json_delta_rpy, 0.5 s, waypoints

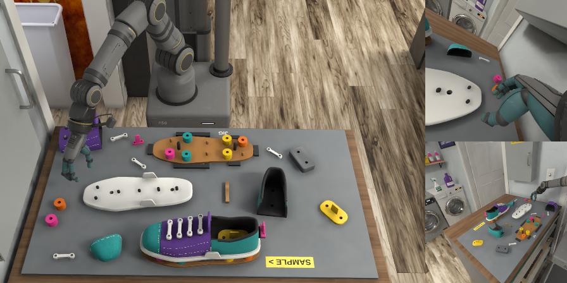R 526 -225 936, 9 13 -99, 84 -55 1, 41, tips 12 12 104, 18 66 105, 4 67 105. Base. Camera 1359 125 1997, -67 0 -75, -1 100 1

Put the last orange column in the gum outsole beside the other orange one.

{"arm": {"position": {"x": 71.8, "y": -57.5, "z": -29.8}, "rotation": {"roll": -7.2, "pitch": 5.7, "yaw": -23.4}, "grip": 0.52, "thumb": {"thumb_x": 0.1, "thumb_y": 0.0, "thumb_z": 0.0}, "index": {"index_x": 0.0, "index_y": -0.3, "index_z": 0.0}}, "base": {"forward": 0.0, "left": 0.1, "turn_left": 0.0}}
